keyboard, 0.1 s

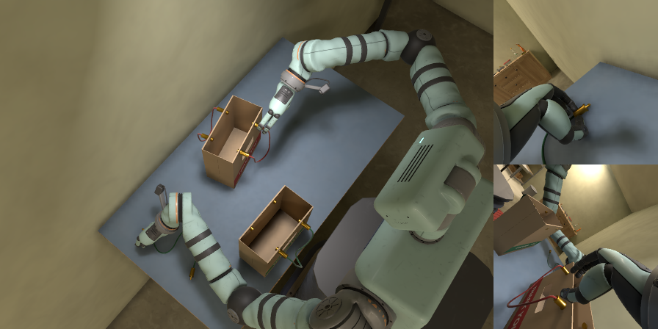R 58 1097 579, -37 91 -21, -47 -38 -80, 32, tips 13 17 105, 18 62 106, 3 62 105. L -269 1313 340, -17 97 17, 70 0 71, 4, tips 15 -27 90, 15 -51 91, 5 -36 63. Base. Camera 1310, 0 92 39, 100 0 0

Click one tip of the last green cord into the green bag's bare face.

L> x4 thumb 0 -1 0 index 0 1 0
